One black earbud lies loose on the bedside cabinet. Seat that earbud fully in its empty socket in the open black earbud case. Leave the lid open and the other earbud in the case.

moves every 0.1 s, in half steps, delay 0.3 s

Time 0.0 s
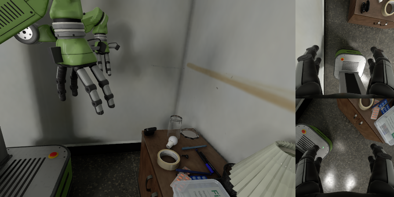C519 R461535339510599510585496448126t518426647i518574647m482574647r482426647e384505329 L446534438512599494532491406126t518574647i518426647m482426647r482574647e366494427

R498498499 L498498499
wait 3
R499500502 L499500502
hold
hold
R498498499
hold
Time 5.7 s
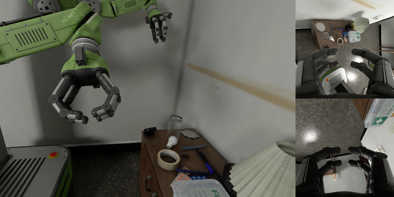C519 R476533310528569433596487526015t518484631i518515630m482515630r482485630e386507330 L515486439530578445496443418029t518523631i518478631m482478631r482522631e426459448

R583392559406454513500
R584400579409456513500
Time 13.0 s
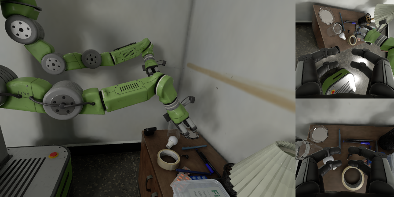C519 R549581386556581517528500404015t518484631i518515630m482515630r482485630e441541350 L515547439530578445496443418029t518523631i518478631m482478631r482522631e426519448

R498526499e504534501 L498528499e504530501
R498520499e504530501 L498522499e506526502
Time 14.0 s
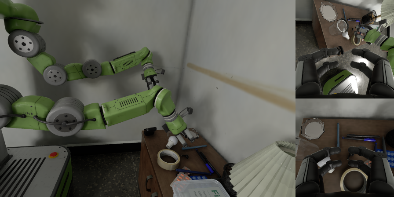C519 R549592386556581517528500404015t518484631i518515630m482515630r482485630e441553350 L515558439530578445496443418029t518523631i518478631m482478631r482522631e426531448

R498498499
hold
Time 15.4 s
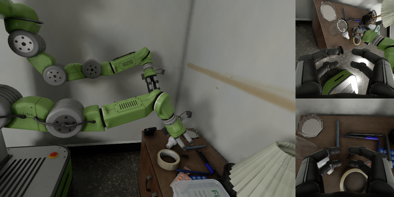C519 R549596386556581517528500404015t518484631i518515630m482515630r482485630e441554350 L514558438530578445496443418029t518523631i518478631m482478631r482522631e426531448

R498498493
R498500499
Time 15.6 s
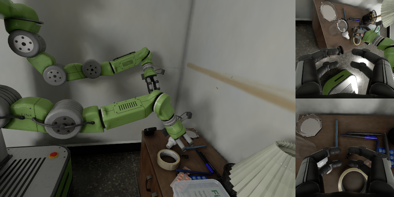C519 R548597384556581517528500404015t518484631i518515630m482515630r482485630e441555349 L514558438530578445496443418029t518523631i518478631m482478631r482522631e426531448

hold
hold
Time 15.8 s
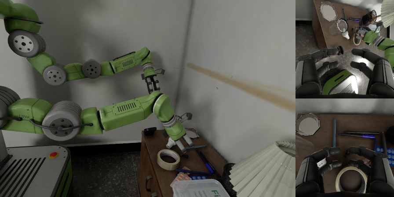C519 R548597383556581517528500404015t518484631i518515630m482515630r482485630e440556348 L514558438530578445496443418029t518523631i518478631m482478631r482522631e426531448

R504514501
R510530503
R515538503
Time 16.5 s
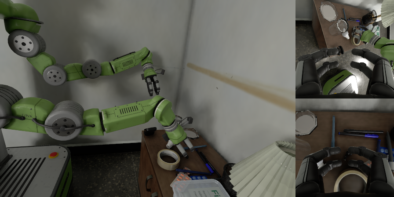C519 R550603384556581517528500404015t518484631i518515630m482515630r482485630e442556349 L514558438530578445496443418029t518523631i518478631m482478631r482522631e426531448

R500510500
hold
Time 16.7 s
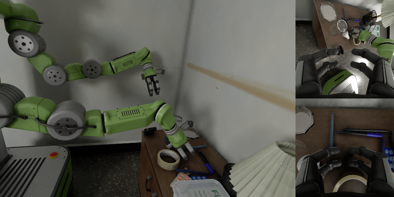C519 R551607384556581517528500404015t518484631i518515630m482515630r482485630e443556349 L514558438530578445496443418029t518523631i518478631m482478631r482522631e426531448

hold
Rr500499501
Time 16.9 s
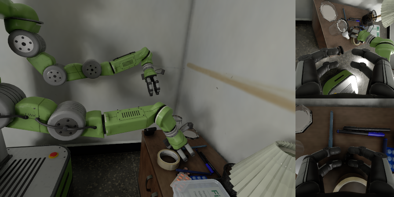C519 R551608384556581517528500404015t518484631i518515630m482515630r482485630e443556349 L514558438530578445496443418029t518523631i518478631m482478631r482522631e426531448

hold
Rm500501501
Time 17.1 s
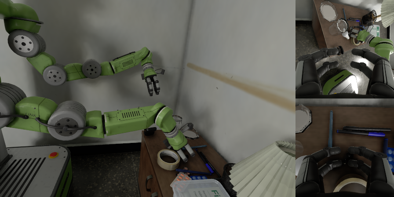C519 R552609384556581517528500404015t518484631i518515630m482515630r482485630e443556349 L514558438530578445496443418029t518523631i518478631m482478631r482522631e426531448

hold
Rt500503500i500498500m500498501r500502501
Rt500505500i500495500m500496501r500504501
Rt500505500r500505500
Rt500504500i500495500m500495500r500505500
Rt500503500i500495500m500495500r500505500
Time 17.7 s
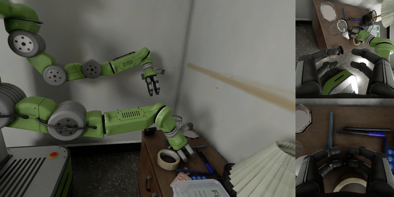C519 R552609384556581517528500404012t518486631i518515630m482515630r482486630e443556349 L514558438530578445496443418029t518523631i518478631m482478631r482522631e426531448

Rt500503500i500495500m500495500r500505500
Rt500504500i500495500m500495500r500505500
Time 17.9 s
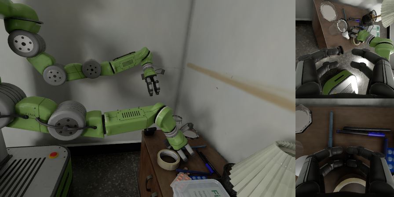C519 R552609384556581517528500404006t518489630i518511630m482512630r482489630e443556349 L514558438530578445496443418029t518523631i518478631m482478631r482522631e426531448

Rt500504500m500501500r500499500
Rt500500499i500499499m500498499r500502499
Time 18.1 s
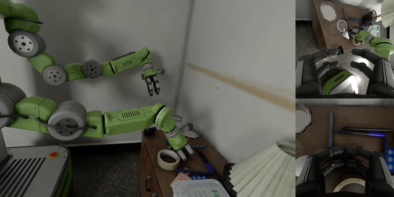C519 R552609384556581517528500404001t518491631i518509630m482509630r482491630e443556349 L514558438530578445496443418029t518523631i518478631m482478631r482522631e426531448

Rt500500499i500497498m500496498r500504498
Rt500500498
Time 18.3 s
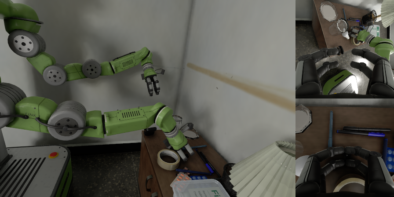C519 R552608384556581517528500404000t518493631i518506631m482509631r482492631e443556349 L514558438530578445496443418029t518523631i518478631m482478631r482522631e426531448

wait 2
R498500499
R498494499
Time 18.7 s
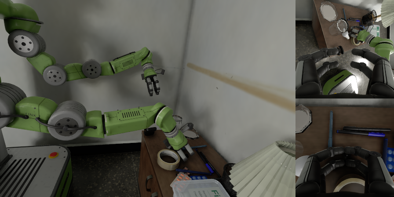C519 R552608384556581517528500404000t518492630i518506630m482509631r482492631e443556349 L514558438530578445496443418029t518523631i518478631m482478631r482522631e426531448

R498488499
R497478500
R496466499
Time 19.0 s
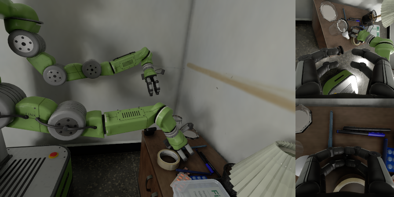C519 R552608384556581517528500404000t518492630i518506630m482509631r482492631e443556349 L514558438530578445496443418029t518523631i518478631m482478631r482522631e426531448

R494456498
R494452498
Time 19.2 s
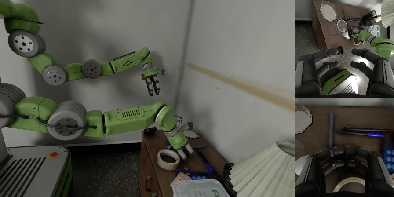C519 R552607384556581517528500404000t518492630i518505630m482509631r482492631e443556349 L514558438530578445496443418029t518523631i518478631m482478631r482522631e426531448

R494458498
R497474498
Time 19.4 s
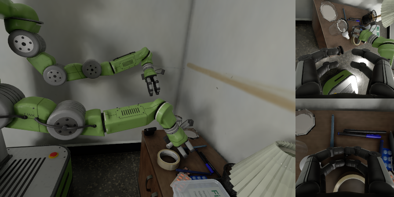C519 R551603384556581517528500404000t518492630i518505630m482509631r482492631e442555349 L514558438530578445496443418029t518523631i518478631m482478631r482522631e426531448

hold
hold
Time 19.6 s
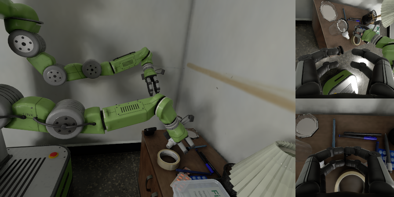C519 R550598384556581517528500404000t518492630i518505630m482509631r482492631e442554349 L514558438530578445496443418029t518523631i518478631m482478631r482522631e426531448

hold
hold
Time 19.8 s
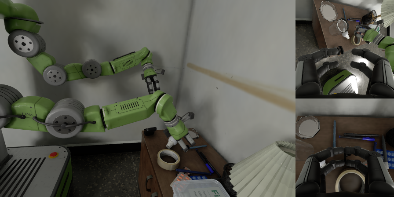C519 R550596383556581517528500404000t518492630i518505630m482509631r482492631e442554349 L514558438530578445496443418029t518523631i518478631m482478631r482522631e426531448

R484484515499498492500
R469468532497496480500
R454456546494494471500 L503504492502498501500
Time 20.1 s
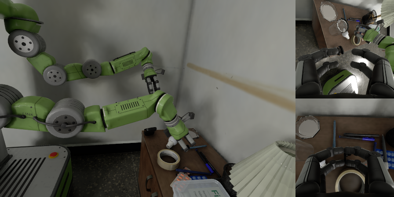C519 R550596383556581517528500404000t518492630i518505630m482509631r482492631e442554349 L514558438530578445496443418029t518523631i518478631m482478631r482522631e426531448

R446452557492494467500 L509510487503496502500
R442458562492494464500 L512512484505494504500
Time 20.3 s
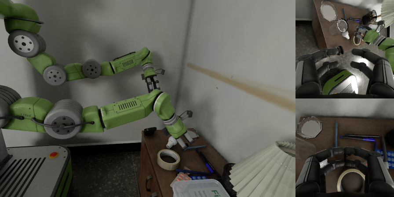C519 R548594386559579517529498404000t518492630i518505630m482509631r482492631e441555349 L514558438530578445496443418029t518523631i518478631m482478631r482522631e426531448

R442464562492494464500 L512512484505494504500
R442470562490496463500 L515516479506492505500
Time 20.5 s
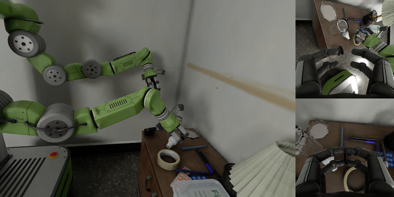C519 R544589391568572516531492405000t518492630i518505630m482509631r482492631e434559350 L515559438530578446497444417029t518523631i518478631m482478631r482522631e426531448

R442474562490496463500 L521522475508490506500
R442480562490498463500 L522522474508490506500
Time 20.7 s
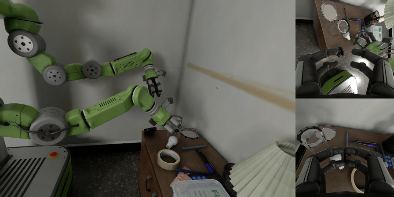C519 R538584398576563516532485406000t518492630i518505630m482509631r482492631e426564351 L517561436530580447500445416029t518523631i518478631m482478631r482522631e427531447

R444482563490498463500 L521524475508490506500
R444484563488498462500 L518518479508492503500
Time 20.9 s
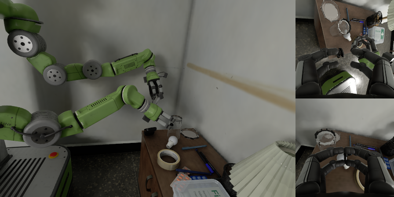C519 R532581404584553515531478407000t518492630i518505630m482509631r482492631e419567353 L519563434529582450503447415029t518522631i518478631m482478631r482522631e428532445

R443486560487500463500r500503498 L513514482506494502500
R451490553491500468500 L512512484506494502500
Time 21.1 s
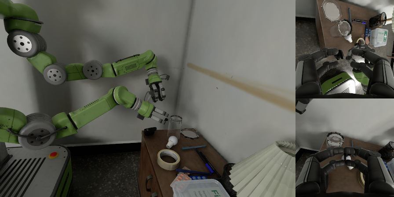C519 R526579411590542514528470409000t518492630i518505630m482509631r482492631e414571354 L521566431529584454508450414029t518522631i518478631m482478631r482522631e430532443

R463492540493500475500m500497498 L511512485505494504500
R479496522495500486500 L505508489
